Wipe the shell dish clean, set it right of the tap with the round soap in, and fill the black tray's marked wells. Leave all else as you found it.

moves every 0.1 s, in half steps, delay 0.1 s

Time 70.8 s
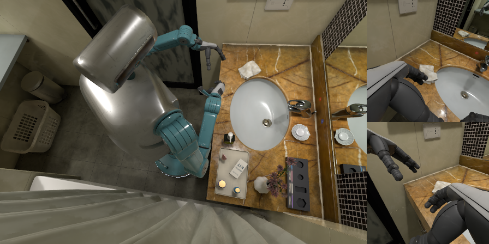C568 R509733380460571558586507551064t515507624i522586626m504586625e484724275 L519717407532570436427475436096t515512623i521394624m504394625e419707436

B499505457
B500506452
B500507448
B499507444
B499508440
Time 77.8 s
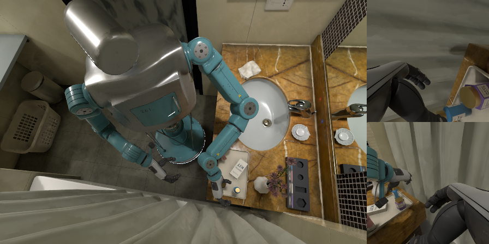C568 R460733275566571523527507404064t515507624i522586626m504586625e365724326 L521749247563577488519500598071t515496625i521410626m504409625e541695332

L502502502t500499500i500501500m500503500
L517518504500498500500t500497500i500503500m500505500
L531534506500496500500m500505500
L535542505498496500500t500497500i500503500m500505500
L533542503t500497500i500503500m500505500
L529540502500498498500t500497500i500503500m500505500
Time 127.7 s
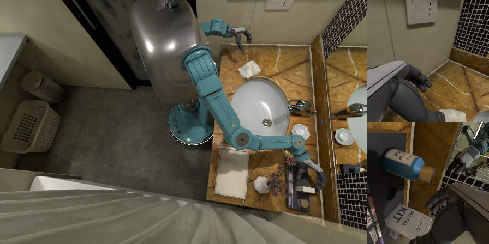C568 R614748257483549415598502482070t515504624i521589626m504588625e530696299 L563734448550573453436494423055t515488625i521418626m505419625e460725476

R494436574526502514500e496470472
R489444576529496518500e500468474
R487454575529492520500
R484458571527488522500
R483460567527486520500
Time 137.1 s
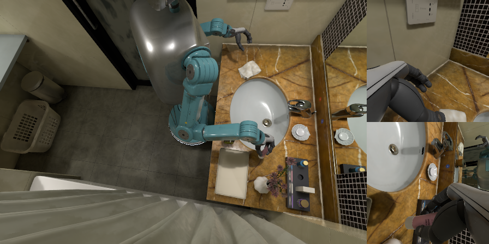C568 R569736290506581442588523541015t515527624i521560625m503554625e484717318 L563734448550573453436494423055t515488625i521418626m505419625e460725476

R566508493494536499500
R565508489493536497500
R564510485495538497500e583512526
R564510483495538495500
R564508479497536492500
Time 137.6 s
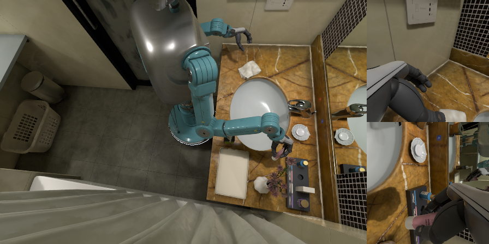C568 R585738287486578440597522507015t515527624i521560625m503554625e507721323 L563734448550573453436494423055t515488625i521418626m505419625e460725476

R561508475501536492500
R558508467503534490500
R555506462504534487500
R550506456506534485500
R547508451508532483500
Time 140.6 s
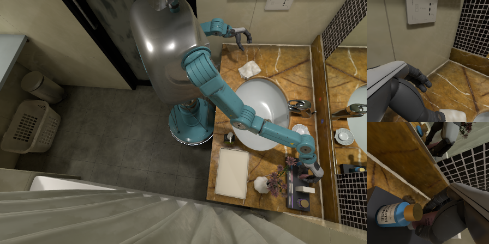C568 R615760263479592467577495437015t515528624i522560626m504555625e541708325 L563734448550573453436494423055t515488625i521418626m505419625e460725476

R500510500
R500510500
R500510500
R500508500
Rt504519494i498485494
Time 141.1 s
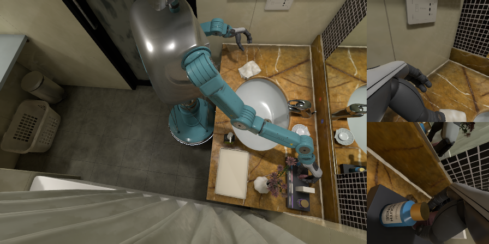C568 R615763263479592466577495437015t515528624i522560626m504555625e541708325 L563734448550573453436494423055t515488625i521418626m505419625e460725476

Rt504522493i498484494m500493497
Rt505524492i498482493
Rt505526491m501492497
Rt503515496i499490496m501496498
R498502500t500501500i500499500m501500500
Rt500499500i500501500m500501500
R500502500t500498500i500501500m500501500
Rt500498500i500502500m500502500
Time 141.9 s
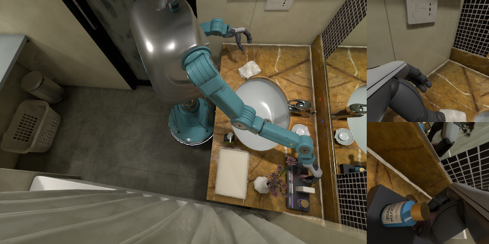C568 R615763263479592467577495437019t514526624i521562626m504557626e541708325 L563734448550573453436494423055t515488625i521418626m505419625e460725476

Rt500498500i500502500m500503500
R500494502t501493500i500510500m500513500
R503478504t501489500i500513499m500515499
R505454507t501491500m500515499
R508432511t500497500
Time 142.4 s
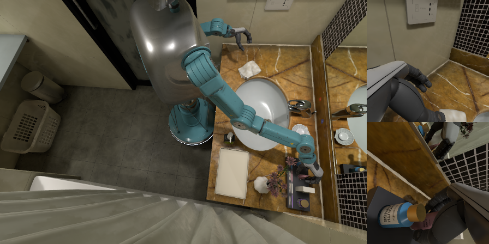C568 R615758264479592467577495437042t515516624i521574625m504572625e541708326 L563734448550573453436494423055t515488625i521418626m505419625e460725476

R506422527502502498500t500501500m500504500
R502430554501502496500
R495448579
R486466597
R479476606500500502500
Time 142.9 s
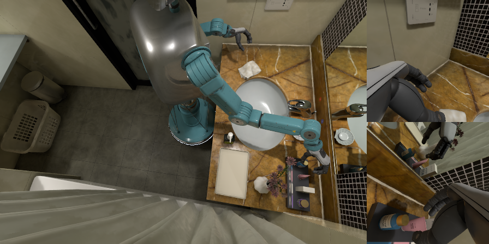C568 R615742280481593467577493437044t515517624i521576625m504576625e538713335 L563734448550573453436494423055t515488625i521418626m505419625e460725476

R477476608501500504500
R477472608499500504500e480518541
R479466608e483512521
R484464597e492506511
R487464581500500502500e502500516
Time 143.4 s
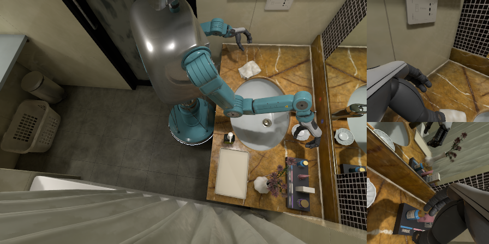C568 R609734308480592466577494437044t515517624i521576625m504576625e533718344 L563734448550573453436494423055t515488625i521418626m505419625e460725476

R492472556
R498486527
hold
R500500500
hold
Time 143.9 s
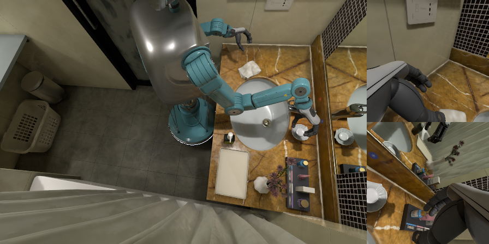C568 R608730315479592467577494437044t515517624i521576625m504576625e534718347 L563734448550573453436494423055t515488625i521418626m505419625e460725476

hold
hold
hold
hold
hold
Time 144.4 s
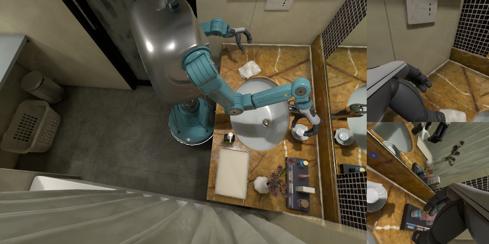C568 R608730315479592467577495437044t515517624i521576625m504576625e534718347 L563734448550573453436494423055t515488625i521418626m505419625e460725476

hold
hold
hold
hold
hold
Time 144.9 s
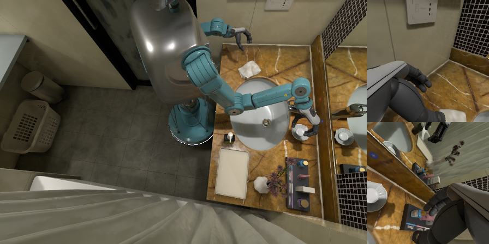C568 R608730315479592467577495437044t515517624i521576625m504576625e534718347 L563734448550573453436494423055t515488625i521418626m505419625e460725476

done
